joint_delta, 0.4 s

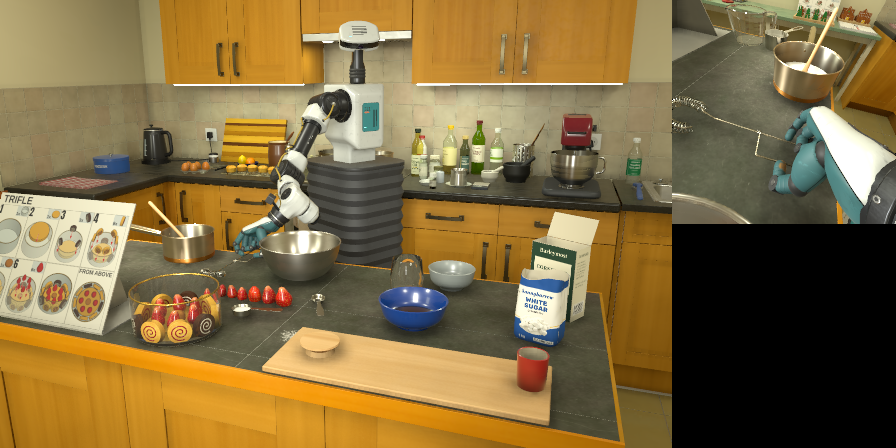R joints 13 44 63 -1 -94 146, 313 -710 17, 21 -42 -88, -90 -45 0, 20, tips 17 22 107, 17 69 108, 6 44 67, -10 41 60, -21 40 54. Torso joints 446. Base. Camera 1782 -1527 557, -76 60 -25, 62 78 -1

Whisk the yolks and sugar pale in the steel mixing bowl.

R488526546526463498497t499501499i501496499m500500500r500501500l500500500 B500500500
